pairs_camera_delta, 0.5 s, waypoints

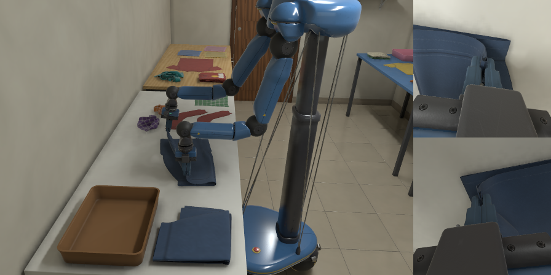R -220 -49 1999, -16 88 45, 99 15 6, 4. L -93 163 1637, 1 89 46, -100 1 1, 9. Base. Camera 950, 2 -89 -45

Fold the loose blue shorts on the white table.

R: position x=-24 y=+33 z=+17 rotation rx=+0.1 ry=+0.8 rz=-1.6 grip=-3 | L: position x=-12 y=+23 z=+12 rotation rx=-0.3 ry=+3.0 rz=-5.5 grip=-4 | base forward=+0 left=+0 turn_left=+0.0
